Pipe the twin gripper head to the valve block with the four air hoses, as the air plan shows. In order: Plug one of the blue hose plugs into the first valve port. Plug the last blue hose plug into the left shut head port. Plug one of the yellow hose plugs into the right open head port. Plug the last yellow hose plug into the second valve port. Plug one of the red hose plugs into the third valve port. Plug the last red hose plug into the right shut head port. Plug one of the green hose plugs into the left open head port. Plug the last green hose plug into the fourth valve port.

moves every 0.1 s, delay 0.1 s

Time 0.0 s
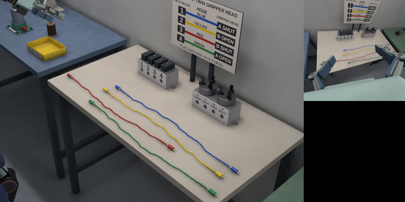C536 R399682653578559522551461424138e294616571

hold
B501499501
B503496503
B505491507
B508486510
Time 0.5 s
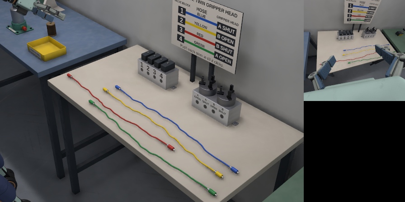C536 R399682653578559522551461424138e295616570

B510482513
B512479516
B515475519
B517472521
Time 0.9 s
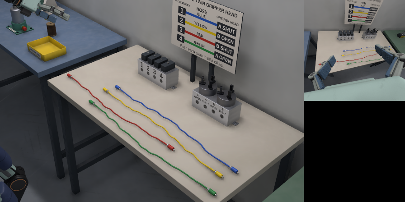C536 R404682651577559525555461426138e302616564

B519469523
B520467525
B521465527
B521464527
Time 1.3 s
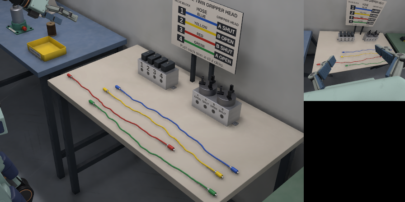C536 R412682648575559531560461430138e316616555

B522463528
B522464528
B522465527
B522465527
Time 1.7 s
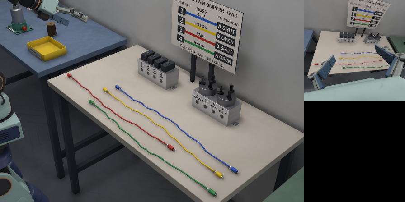C536 R421682646572559537566461436138e333616545

B520466526
B519467524
B518471522
B516474520
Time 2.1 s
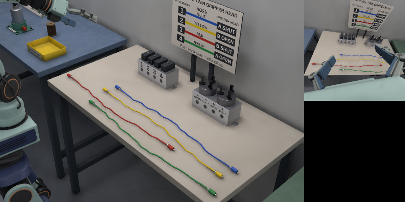C536 R430682644569559543570461441138e351616536

B514476518
B511480515
B509485512
B507489509
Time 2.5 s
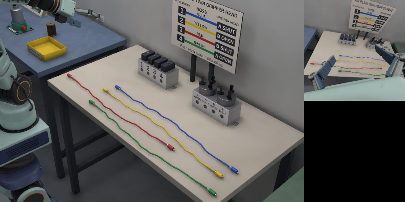C536 R435682644566559546574461445138e363616532

B504493505
hold
hold
hold
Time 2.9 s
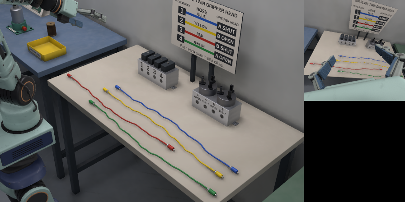C536 R436682644566559547574461446138e367616530

hold
hold
R503509503500499500460
R507520507500497501460
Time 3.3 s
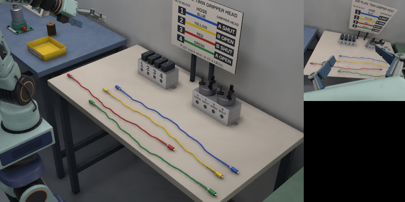C536 R436682644566559547574461446138e366616530

R512529511501492502460
R513535513501486504460
R513536512502483505460
R513536513502482505460
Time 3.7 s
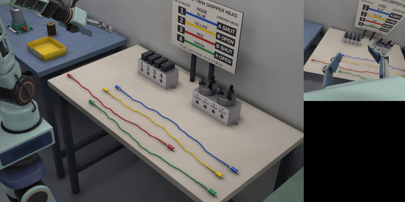C536 R441695649555561557583464457092e369614537

R512536513502482505460
R513537513501481505466
R513536512501482506500
R513536512501482506500
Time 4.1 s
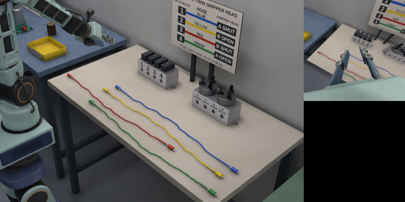C536 R447711655533563570594472481036e377613551

R513535513501482506500e543510545
R513536513501482506500
R513536512500483506500
R512535512499482505500
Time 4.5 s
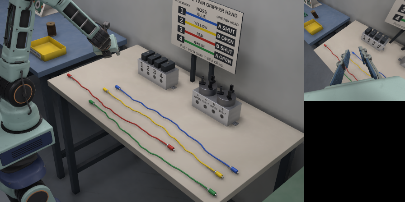C536 R453727660506565576598481508036e396617571

R513536512499482506500
R514537512499483506500
R513537512499483505500
R512535512499483505500
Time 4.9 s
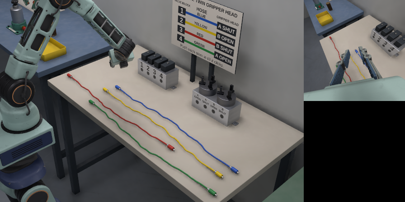C536 R458743665480566573593490534036e417631587

R511536512499483505500
R509537512498484504500
R505539513498486503500
R501539514499490502500
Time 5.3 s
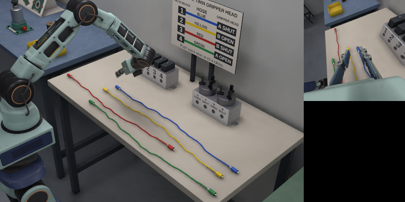C536 R463759671457565562582498558036e434651598

R498533512500495501500
R496523509
R498511505
hold
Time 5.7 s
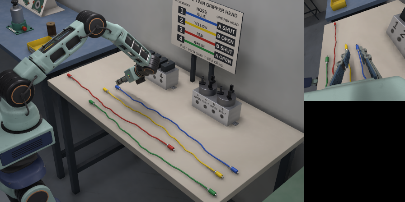C536 R462772675451565559577500564036e440666604

R500500500
R500500499500500500500
hold
hold
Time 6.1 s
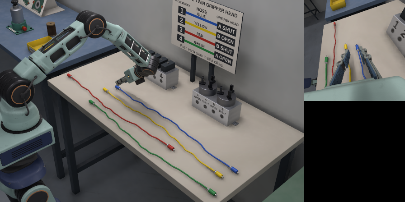C536 R462772675452565559577500563036e440667604

R498507506
R495514512
R493520517
R493522518500500500491
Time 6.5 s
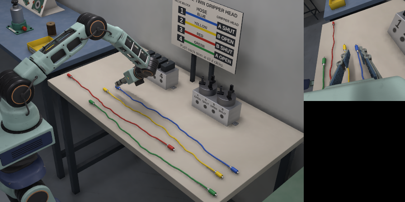C536 R461777679452565559577500564036e440669606

R492523517
R493521515
R495515511
R496511506
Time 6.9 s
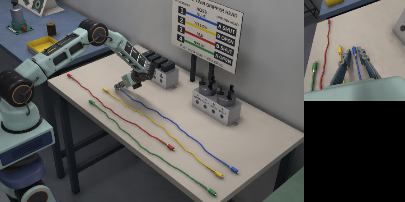C536 R457786686451565558577501564027e440678610

R498506503
hold
hold
R499502500500500500490
R499502500500500500490
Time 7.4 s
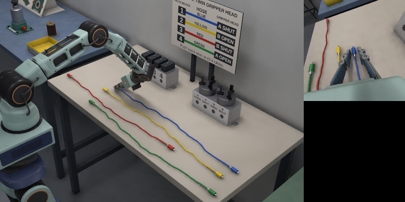C536 R457787687452565559577500564027e440680611

R499502501500500500490
R500502501500500500479
R500502500
hold
